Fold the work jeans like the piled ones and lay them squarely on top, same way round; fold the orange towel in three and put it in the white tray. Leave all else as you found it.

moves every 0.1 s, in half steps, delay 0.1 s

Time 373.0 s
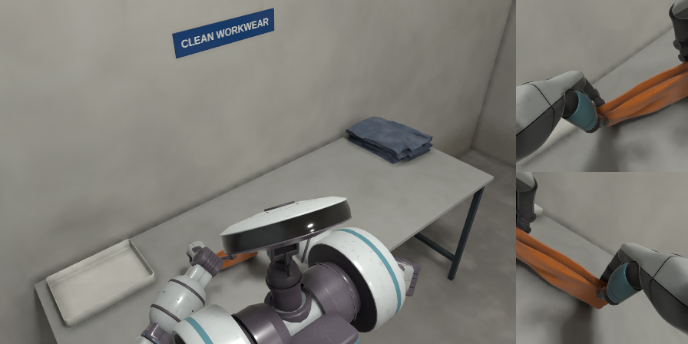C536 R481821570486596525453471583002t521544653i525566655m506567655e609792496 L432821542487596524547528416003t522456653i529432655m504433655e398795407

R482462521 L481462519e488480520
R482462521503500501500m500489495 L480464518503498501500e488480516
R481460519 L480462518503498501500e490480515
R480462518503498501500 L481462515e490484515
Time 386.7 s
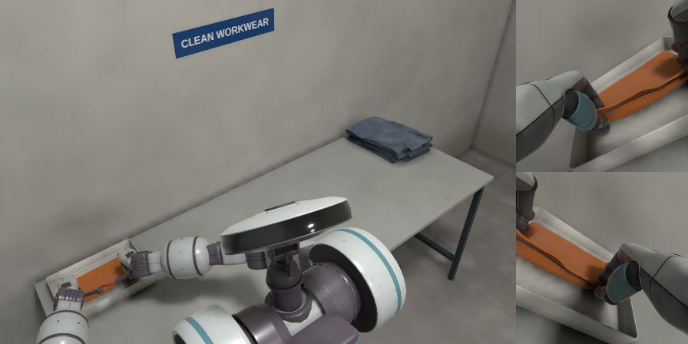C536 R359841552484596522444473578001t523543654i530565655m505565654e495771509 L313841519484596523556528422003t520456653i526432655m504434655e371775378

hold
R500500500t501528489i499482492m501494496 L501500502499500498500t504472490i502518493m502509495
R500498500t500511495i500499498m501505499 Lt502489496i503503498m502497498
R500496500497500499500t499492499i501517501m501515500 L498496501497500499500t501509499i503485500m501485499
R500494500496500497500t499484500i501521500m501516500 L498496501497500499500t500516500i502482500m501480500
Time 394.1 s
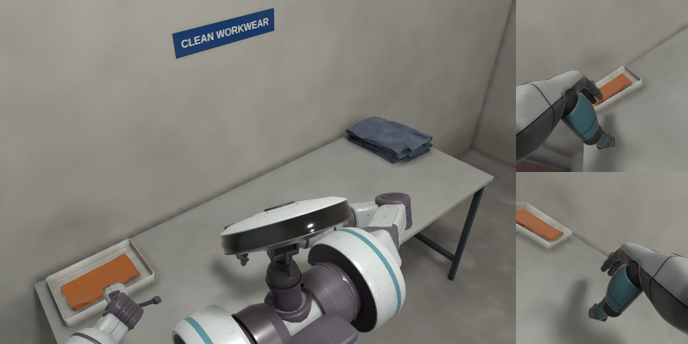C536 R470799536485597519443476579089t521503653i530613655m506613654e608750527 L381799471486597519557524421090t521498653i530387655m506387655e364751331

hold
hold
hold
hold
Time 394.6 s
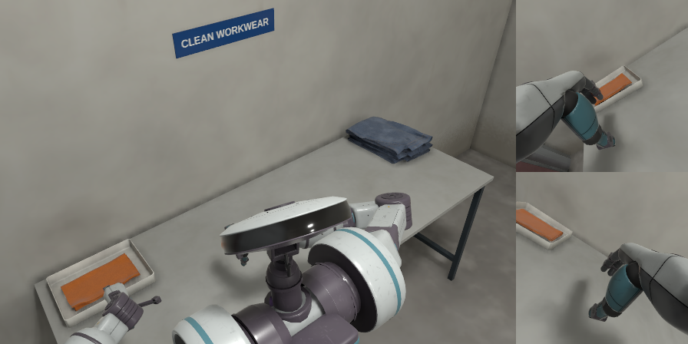C536 R470799536485597519443476579089t521503653i530613655m506613654e607750527 L381799471486597519557524421090t521498653i530387655m506387655e364751331

done
